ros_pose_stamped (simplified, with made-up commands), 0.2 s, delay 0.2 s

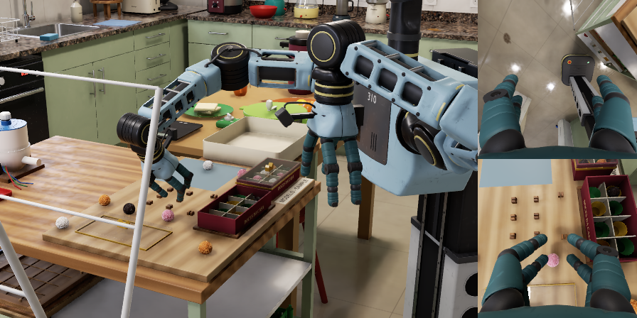R 476 -281 97, -41 -42 -81, -73 68 1, 28, tips 18 -22 131, 19 22 131, -19 23 131, -19 -23 131. L 302 280 313, 0 0 -100, 0 -100 0, 112, tips 19 66 131, 19 -66 131, -19 -66 131, -19 66 131. Base. Camera 676 1239 708, -22 -92 -33, -97 23 0
right_pose: {position: {x: 0.4760, y: -0.2815, z: 0.0969}, orientation: {x: 0.380, y: -0.873, z: 0.115, w: 0.283}}
right_gripper: {position: 0.0283}
right_thumb: {thumb_x: 0.0185, thumb_y: -0.0221, thumb_z: 0.1308}
right_index: {index_x: 0.0186, index_y: 0.0223, index_z: 0.1311}
right_middle: {middle_x: -0.0186, middle_y: 0.0227, middle_z: 0.1314}
right_ring: {ring_x: -0.0186, ring_y: -0.0225, ring_z: 0.1308}
left_pose: {position: {x: 0.3023, y: 0.2800, z: 0.3126}, orientation: {x: 1.000, y: 0.000, z: -0.001, w: 0.000}}
left_gripper: {position: 0.1117}
left_thumb: {thumb_x: 0.0186, thumb_y: 0.0661, thumb_z: 0.1310}
left_index: {index_x: 0.0186, index_y: -0.0661, index_z: 0.1310}
left_middle: {middle_x: -0.0186, middle_y: -0.0661, middle_z: 0.1310}
left_ring: {ring_x: -0.0186, ring_y: 0.0661, ring_z: 0.1310}
base: {forward: 0.0000, left: 0.0000, turn_left: 0.000}

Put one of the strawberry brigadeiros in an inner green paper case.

right_pose: {position: {x: 0.4884, y: -0.2815, z: 0.0892}, orientation: {x: 0.402, y: -0.864, z: 0.127, w: 0.275}}
right_gripper: {position: 0.0284}
right_index: {index_x: 0.0186, index_y: 0.0226, index_z: 0.1311}
right_middle: {middle_x: -0.0186, middle_y: 0.0230, middle_z: 0.1314}
right_ring: {ring_x: -0.0186, ring_y: -0.0226, ring_z: 0.1307}
left_pose: {position: {x: 0.3017, y: 0.2793, z: 0.3129}, orientation: {x: 1.000, y: 0.000, z: -0.001, w: 0.001}}
base: {forward: 0.0000, left: 0.0000, turn_left: 0.001}
